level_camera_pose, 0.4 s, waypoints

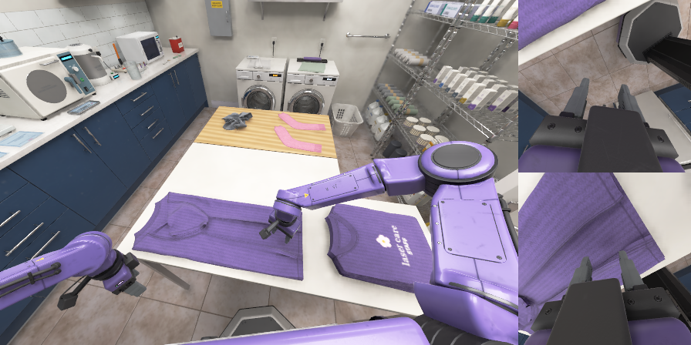R 83 627 272, 0 100 0, 77 0 -63, 48. L -375 614 114, 6 99 -10, 73 -11 -68, 52. Base. Camera 1526, 0 73 68, 100 0 0
R521657318500600500577500437048 L406654279506599490573489432052 B500500500

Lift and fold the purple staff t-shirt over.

R531658330500600500590500457048 L417653296500600500585500448055
